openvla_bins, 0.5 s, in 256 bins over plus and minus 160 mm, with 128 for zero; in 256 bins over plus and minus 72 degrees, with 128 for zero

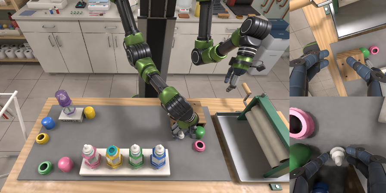R 177 180 783, -7 67 74, -98 10 -18, 36, tips 0 -27 145, 12 26 146, -12 26 147. L 375 -52 721, -2 66 75, -36 69 -62, 36, tips 0 27 145, 12 -27 147, -12 -26 147. Base. Camera 734, 2 -66 -75

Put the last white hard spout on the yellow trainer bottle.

128 128 128 128 128 128 14 128 135 127 128 122 127 128 122 127 128 128 128 128 128 128 74 128 128 128 128 128 128 128 128 128 128 128 128
